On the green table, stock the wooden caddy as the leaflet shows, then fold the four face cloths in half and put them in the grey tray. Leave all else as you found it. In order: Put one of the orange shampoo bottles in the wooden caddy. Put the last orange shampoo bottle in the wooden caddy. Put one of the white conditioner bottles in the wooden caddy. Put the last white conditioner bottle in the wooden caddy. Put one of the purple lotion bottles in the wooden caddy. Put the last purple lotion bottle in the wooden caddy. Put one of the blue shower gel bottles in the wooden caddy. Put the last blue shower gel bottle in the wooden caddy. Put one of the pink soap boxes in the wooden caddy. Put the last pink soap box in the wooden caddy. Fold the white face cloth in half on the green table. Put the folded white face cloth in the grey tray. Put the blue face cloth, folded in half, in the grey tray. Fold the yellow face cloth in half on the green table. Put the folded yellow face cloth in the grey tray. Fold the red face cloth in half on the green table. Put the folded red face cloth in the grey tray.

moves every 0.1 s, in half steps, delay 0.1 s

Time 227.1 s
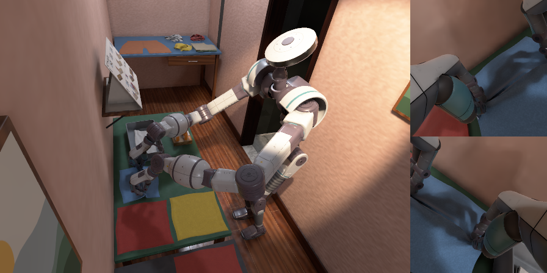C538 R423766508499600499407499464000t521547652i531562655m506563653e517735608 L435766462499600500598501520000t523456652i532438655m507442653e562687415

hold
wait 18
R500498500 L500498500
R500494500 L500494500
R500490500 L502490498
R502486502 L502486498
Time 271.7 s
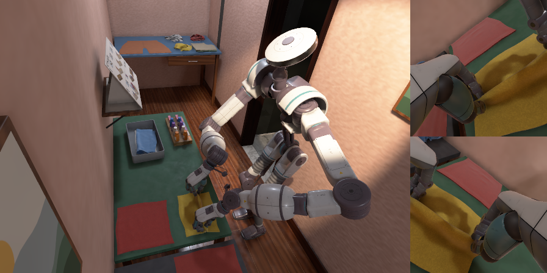C538 R507763461499600499407499464000t522539652i529558653m507556653e529743581 L520770416498600500598502520001t523454651i531433654m506431653e645668384

R500492500 L502490500t501477491m500508497
R500488500 L502482500t501476491i498518493
R500484500 L500474500
R500484500 L500470500i498519493m500508497
R500484500 L500470502t501474490i498519492
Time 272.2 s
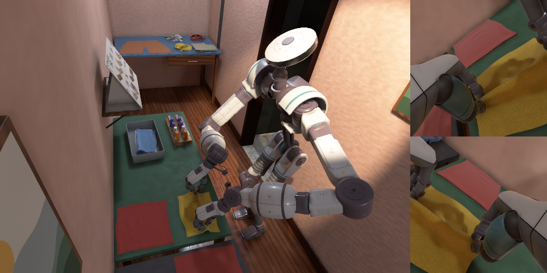C538 R507760461499600499407498464000t522539652i529558653m507556653e528742581 L520766416498600500598502520001t524454652i531434654m506432653e646667384

R500486500 L500474500i497519492m501508497
R500488500e493492496 L500478500i496519492m501508497
R500492500e493492496 L500484500t501473489
R500494500 L500488500i501520491m501509496
Lt504472489i503521491
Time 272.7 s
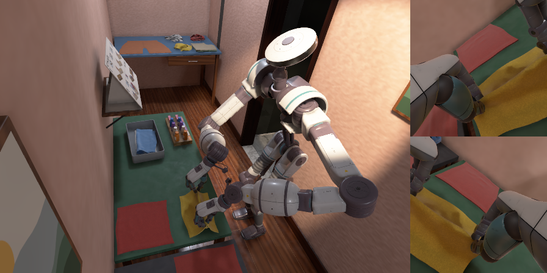C538 R507757461499600499407499464000t522539652i529558653m507556653e527741580 L520760416498600500598501520001t521455652i526434655m505433654e648665384

R500498500 L500498500
Li493518492
hold
hold
Li502520491m500511494
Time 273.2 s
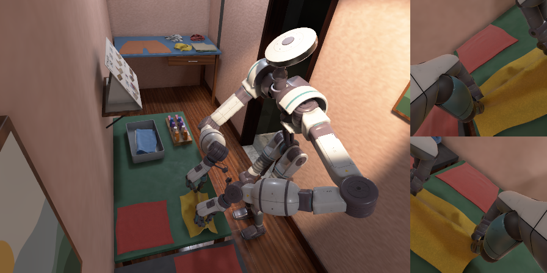C538 R507756461499600499407499464000t522539652i529558653m507556653e527741580 L520759416499600500598501520000t519454652i526435655m506432655e649665384

hold
hold
hold
Lm502508496
hold
R500496500 L500496500
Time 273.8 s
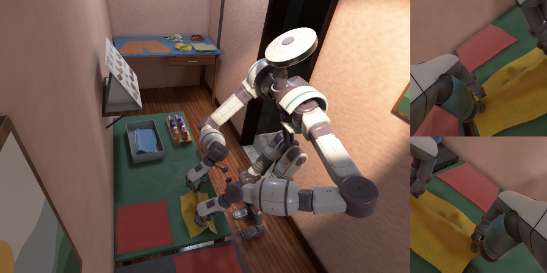C538 R507756461499600499407499464000t522539652i529558653m507556653e527741580 L520759416499600500598501520000t522454652i533436655m505435654e649665384

R498492500 L498492500
R498482500 L498484502
R498474502 L498476502
R495464503 L498464502
R495456505 L495454503
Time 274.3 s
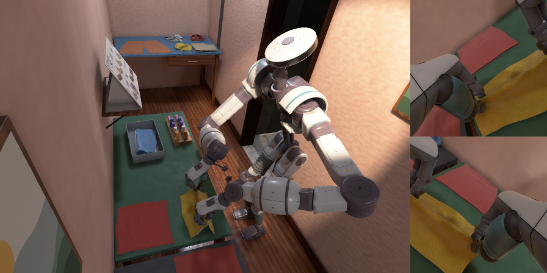C538 R507753461499600499407498464000t522539652i529558653m507556653e526740579 L520756416498600500598501520000t523454652i533436655m506434654e649664384

R493446507e482478490 L493444505e502484498
R490438508e476472489 L490438508
R482436519e458454506 L484434517
R475442532e439436526 L478440528
R466452544e430426551 L467450542
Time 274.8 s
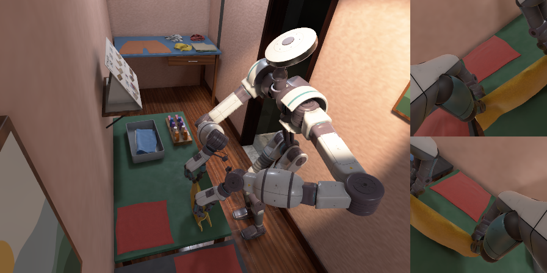C538 R504738463499600499407498464000t522539652i529558653m507556653e519732578 L518741418498600500598502520000t523454652i533436655m506434654e650661384

R460468555e433428568 L462466555
R455480562e439428579 L459478561
R456488564e454442582 L458486563498498500500
R458490565e476466577 L458490565
R456490564500498498500e489486573 L460490565
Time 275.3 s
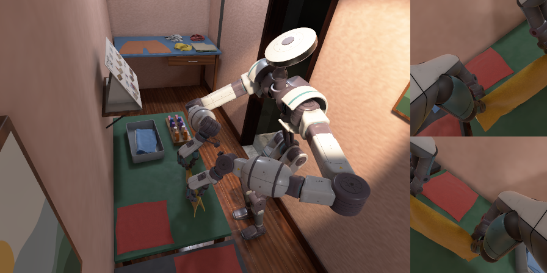C538 R494729478498600499407498464000t522539652i529558653m507556653e503714596 L507732432499600500598501520000t523454652i533436655m506434654e635662383

R456490563e494492570 L460490563
R458492565e496492569 L458490563
R456490564e500490569 L458488565
R456492564e502488568 L458488565
R456492563e503488566 L458490563500498500500
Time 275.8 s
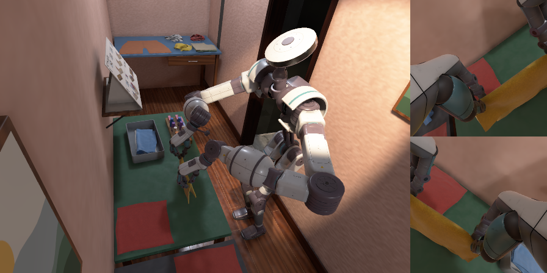C538 R483727495499600499407499463000t522539652i529558653m507556653e501711615 L496729450499600500598501521000t523454652i533436655m506434654e615664385

R458492563e505488566 L460492563
R458490563500498500500e507488567 L460490563
R458490565e509486567 L460490565
R462496566e511488566 L462494568
R462492566e513486564 L462492568
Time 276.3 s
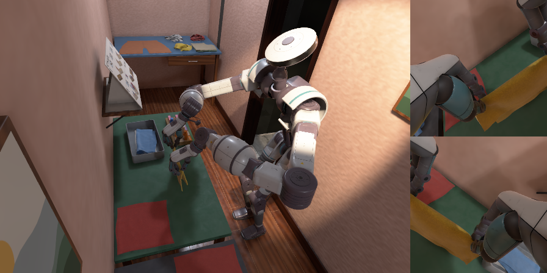C538 R471725512499600499408499462000t522539652i529558653m507556653e503707633 L485726467499600500598501521000t523454652i533436655m506434654e595665391

R462494566e515486564 L464492566500498502500
R462494568e520498559 L464494566
R464496568e523504556 L465496568
R465498568500498500500 L467496569
R467498569 L467496569e433498545
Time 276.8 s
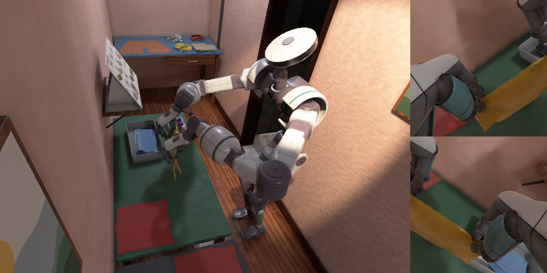C538 R461723530499600499408499462000t522539652i529558653m507556653e508705649 L475725485499600500597501522000t523454652i533436655m506434654e575666401

R467498569t502527491 L469498569e435498548
R469500569 L471498572500498500500e437502548
R471502572 L471502572e440506551
R469500571 L471500572e442504553
R469498571498498500500 L471500572e444502556
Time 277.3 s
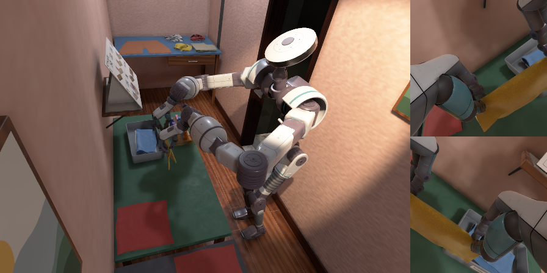C538 R452723549499600500408499461000t522540653i529559653m507557653e514701665 L467724505499600500597501523000t523454652i533436655m506434654e558666414

R471504570 L473504570e448506555
R469500569 L471498572e449502557
R469500569 L471500570500498502500e451502559
R471502572 L473502570e453504560
R471500572 L473500572e456502562
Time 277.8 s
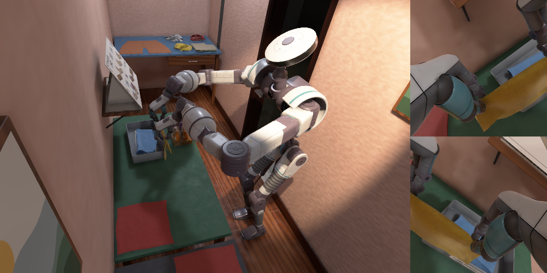C538 R444723568499600499408499460000t522540653i529559654m507557653e522696678 L459724524499600500597501524000t523454652i533436655m506434654e543667430

R471500572 L471498572e458502563
R469500571500498502500 L471498572e460502565
R471504570 L473504570e462504566
R467504569 L469504569e466504566
R468512565 L468512565502498500500e470508567
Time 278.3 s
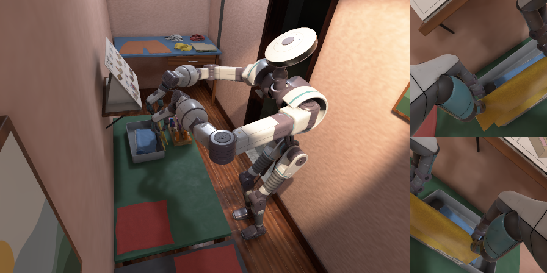C538 R436723588499600499409498459000t522540653i529559654m507557653e530691689 L451725543499600499597501524000t523454652i533436655m506434654e532668447

R470534549 L471532549e478518555
R472556529500500500500 L472554529500500502500e488528538
R470568508 L468566508e493534525
R462564496 L462564494e499534516
R459556490 L460558488e499530514
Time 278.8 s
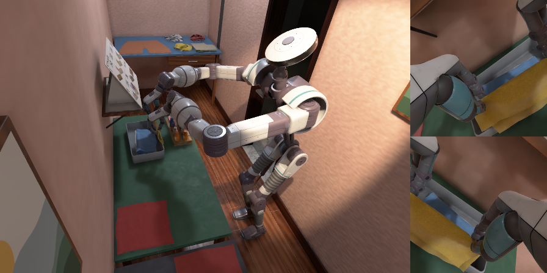C538 R428734599499600499409499459000t522540653i529559654m507557653e533692691 L443735555499600499597501525000t523454652i533436655m506434654e527673461

R460546488 L458548487e500522512
R466542489 L464542488
R469534492 L469534490
R475526493 L473526490
R481520494 L479522492
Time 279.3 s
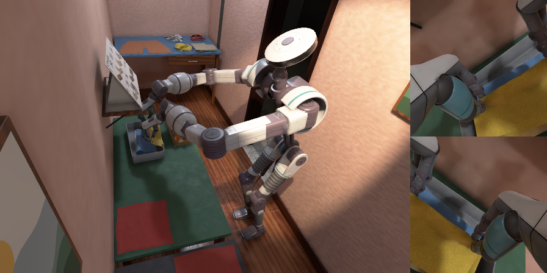C538 R417747596499600499409499459000t522540653i529559654m507557653e528699683 L432747552499600499597501525000t523454652i533436655m506434654e526679465

R487514493 L487516493
R492510498 L493510496
R496504499 L496504499
hold
hold
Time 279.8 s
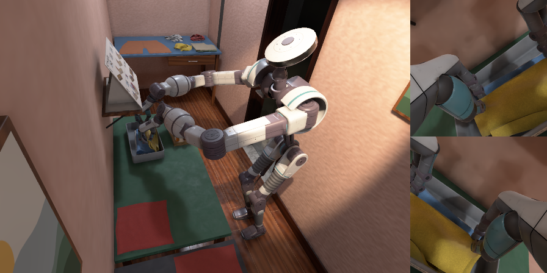C538 R414750595499600499409499459000t522540653i529559654m507557653e526701680 L429751551498600500597502525000t523454652i533436655m506434654e526681466

hold
hold
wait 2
R496502499 L496502499
R492506498 L493506496
R487512495 L487512495
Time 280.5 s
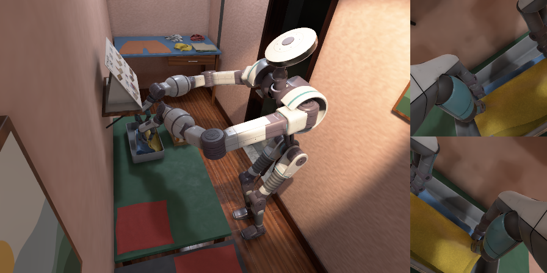C538 R414751595499600499409498459000t522540653i529559654m507557653e526701680 L428751550498600500597502525000t523454652i533436655m506434654e526682466

R479516494 L481516494
R475518493 L475518495
R473520492 L473520494e497502516
R475522491 L475522493
R475522493 L475520493
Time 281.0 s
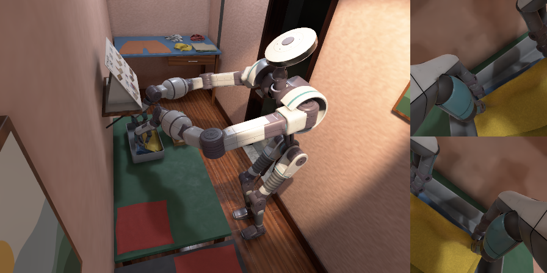C538 R407755593499600499409499459000t522540653i529559653m507557653e523703675 L422756549499600499597501525000t523454652i533436655m506434654e525683469

R476522495 L477520493
R479520494 L478518496
R483516494 L483516494
R487512495 L487514495
R490506498 L491508496
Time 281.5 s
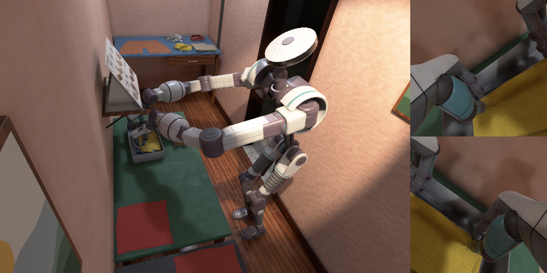C538 R402761591499600499409499459000t522540653i529559653m507557653e520706669 L417761547499600500597501525000t523454652i533436655m506434654e525686474

R494504499 L494504499
L498502500
hold
hold
hold
R502500502
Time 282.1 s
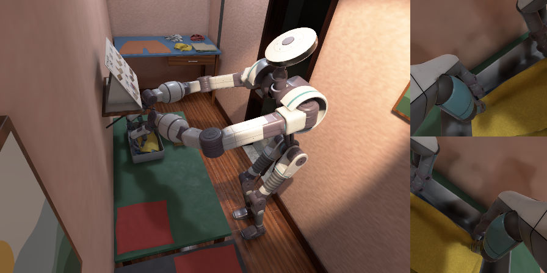C538 R401761591499600499409499459000t522540653i529559653m507557653e519706668 L416762547498600500597502525000t523454652i533436655m506434654e525687474

L504500503
R505498505 L507498506
R507496507 L511496508
R508496510 L512496509
R510496510 L514496511
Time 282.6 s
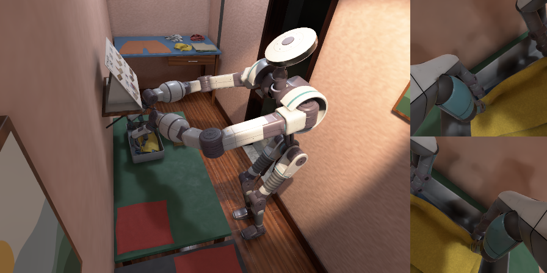C538 R402761592499600499409498459000t522540653i529559653m507557653e520706669 L417762548498600500597502525000t523454652i533436655m506434654e525687474

R510496510 L514496511500500498500e498492498
R511496508 L512496511
R511498508 L512494511
R508498510 L512496509
R505496507 L507496506
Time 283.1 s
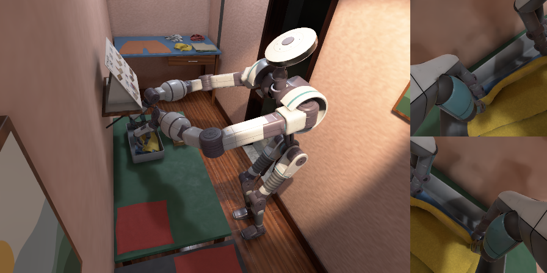C538 R405760595499600499409498459000t522540653i529559654m507557653e522705673 L421760551499600500597501525000t523454652i533436655m506434654e525686473

R504496503 L503498505
hold
L502500500
hold
hold
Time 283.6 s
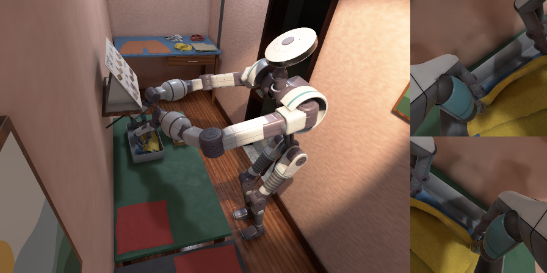C538 R405759596499600499409498459000t522540653i529559653m507557653e523705674 L422760552499600500597501525000t523454652i533436655m506434654e525686473

R498502500 L498500500
R496502497 L494502499
R493504494e493494494 L491504496
R491504494e491496492 L487506493
R487506493 L484506490
R487508493 L484508490
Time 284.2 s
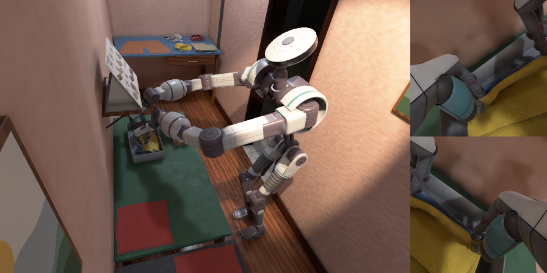C538 R404760595499600499409498459000t522540653i529559653m507557653e522704673 L420761551499600500597501525000t523454652i533436655m506434654e525686474

R487506493 L484506490
R489504494 L487506493
R493504494 L491506496
R495500497 L495504497
L498502498
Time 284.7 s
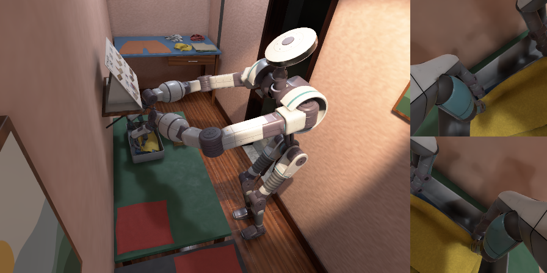C538 R401762593499600499409499459000t522540653i529559653m507557653e519706669 L416763549499600500597501525000t523454652i533436655m506434654e525687476

hold
R500502500
hold
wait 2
Rt502525491i500486493m500497497 Lt502476491i496516493m500507497
Rt501514496i500499498m499507500 Lt500489496i497504497m500499498
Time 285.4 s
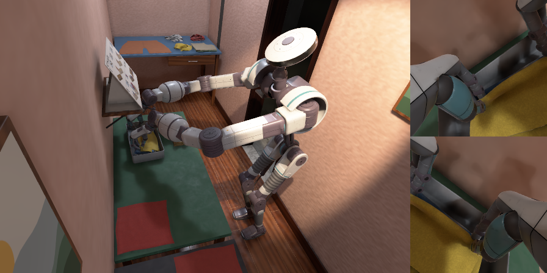C538 R401762593499600499409499459000t522540653i529559653m507557653e519706669 L416763548499600500597501525000t523454652i533436655m506434654e525687476

Rt500502500i502514501m499513501 Lt499504500i499491499m500490500
Rt500496501i502518501m500516501 Lt500510501i499487500m500488500
Rt500493501i502517500m500516501 Lt500512502i499487500m500490501
Ri501509500m500510501 Lt500510501
Rt500498500i501502500 L498500500t500507501i500498500
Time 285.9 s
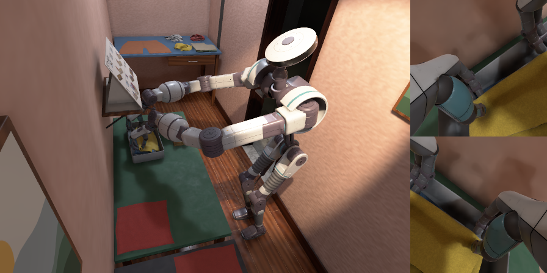C538 R401762593499600499409498459017t521538653i529577654m506575653e519706669 L416763548499600500597501525017t521461653i530422654m506424654e525687476

Li500501500m500496500
Lt500502500
Lm500496501
Lt500498500
Lt501493499i500502499m500499500
Lt501489498i500504499m500501500
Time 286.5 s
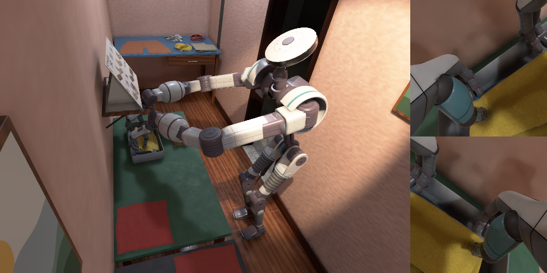C538 R401762593499600499409498459022t521536653i530579654m506579654e519706669 L416762548499600500597501525025t521466653i530421654m506421654e525687476

Lt501489497i500505498m500502499
R498498500 L498500500t500493498i500504499
L498498500t500498500i500501500m500501500
R498494500 L498494500t500501501m500500501
R496490499 L496490499t500502501i500499501
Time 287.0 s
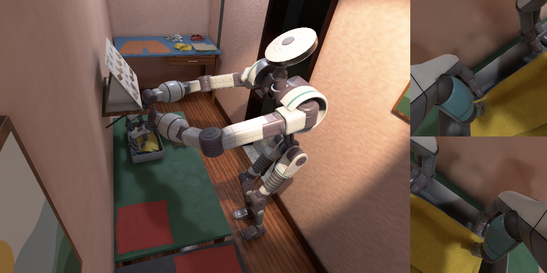C538 R400761593499600499409498459022t521536653i530579654m506579654e519706669 L416762548499600500597501525010t522455651i530425653m506424653e525687476

R498484500 L498484500t500502501
R504482501 L502478500t499502501
R510480502 L508476502t499507502i500497501m500498501e498482489
R516480503 L513478505t499506501i500496501
R517480506 L518480504m500498500
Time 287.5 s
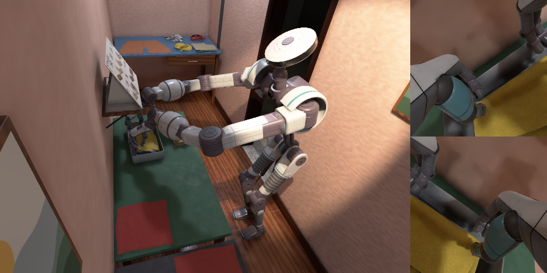C538 R401757593499600499409498459022t521536653i530579654m506579654e520704671 L416757548499600500597501525017t521461653i530423654m506422654e524683474

R519482506 L519482506i500499500
R517482506 L518480504
R516484503 L516482503
R510488502 L512488502
R506492501 L507492504
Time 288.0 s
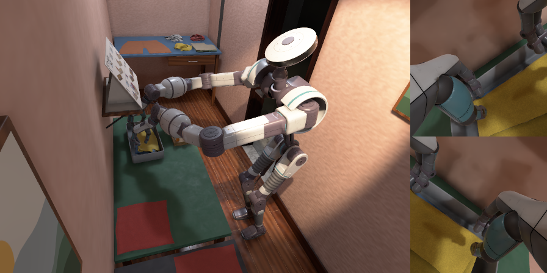C538 R406752594499600499409498459022t521536653i530579654m506579654e522702675 L421752550499600500597501525021t521463653i530421655m506421654e525682471

R504496503 L504496503
hold
R500500500
hold
hold
L500502500
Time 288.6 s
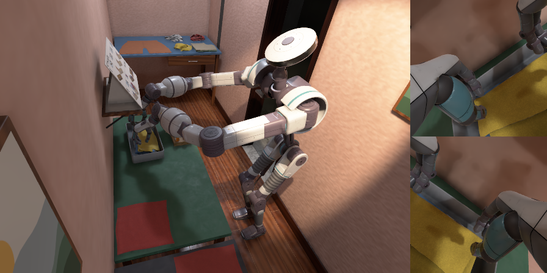C538 R407751594499600499409498459022t521536653i530579654m506579654e522702675 L422751550499600500597501525021t521463653i530421655m506421654e525681470

L502508502
L503516505
L503522505
L503526505e501508506
L503530507e500510508
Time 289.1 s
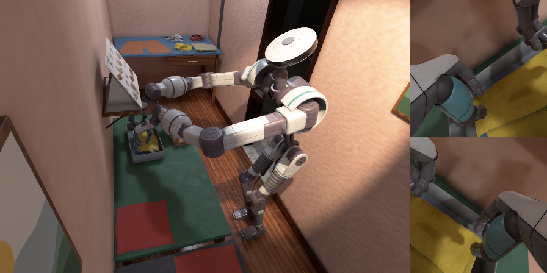C538 R407751594499600499409498459022t521536653i530579654m506579654e522702675 L422755551499600500597501525021t521463653i530421655m506421654e525683471

L503528507e500512508
L503526505
L502516502
L502510502
L500508500
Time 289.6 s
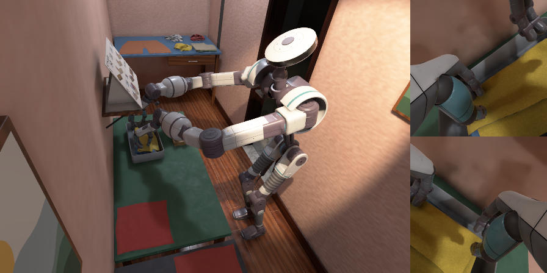C538 R407751594499600499409498459022t521536653i530579654m506579654e522702675 L423761552499600500597501525021t521463653i530421655m506421654e525686473

L500508500
L500510500
L500508500
hold
Lt501500500
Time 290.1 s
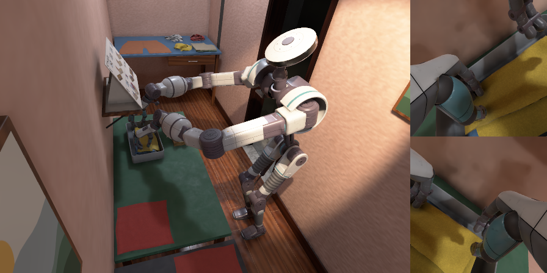C538 R407751594499600499409498459022t521536653i530579654m506579654e522702675 L423763552499600500597501525021t521463653i530421655m506421654e525687474

L500502500
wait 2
Lm499499501
L502502502
L505502505
L507502506t501501500i499500500
L509502506
L509500506
L511500508m501500500
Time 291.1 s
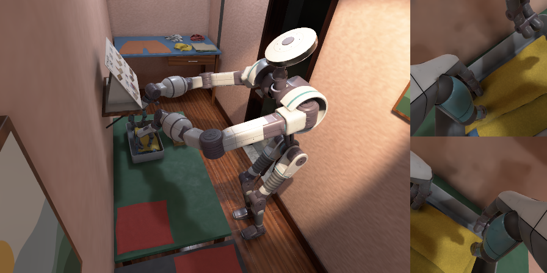C538 R407751594499600499409498459022t521536653i530579654m506579654e522702675 L424763553499600500597501525021t522463653i529421655m505420655e526688473

L509502508
L509502508i501500500
L507502506t500501500
L505502505
L504502503m500501499
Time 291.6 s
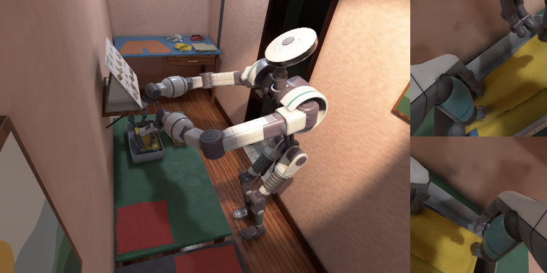C538 R407751594499600499409498459022t521536653i530579654m506579654e522702675 L427763555499600500597501525022t522463653i530421655m506420655e526688473

hold
Lt499502501
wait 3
L498500498m499499501
L493500494
L489502492e498494500
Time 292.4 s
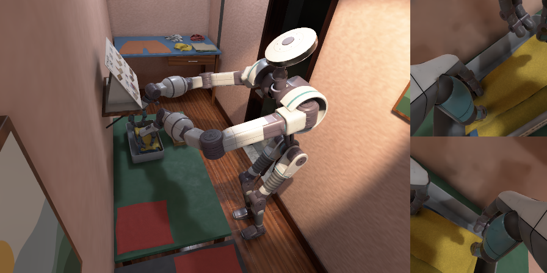C538 R407751594499600499409498459022t521536653i530579654m506579654e522702675 L427763555499600500597501525022t521464654i530421655m506421654e526688473

L489502492e498494500
L489502492e500496500
L488502489
L488502489t500500499m501499500
L489502492
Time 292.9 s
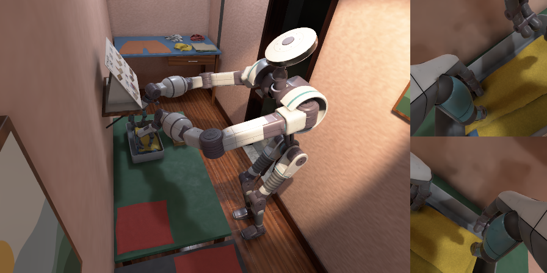C538 R407751595499600499409498459022t521536653i530579654m506579654e522702675 L424763553499600500597501525023t521464654i530421655m505421654e525687474

L489500494i499500500
L491500494t500499500m500499501
hold
L498498498
L498494498
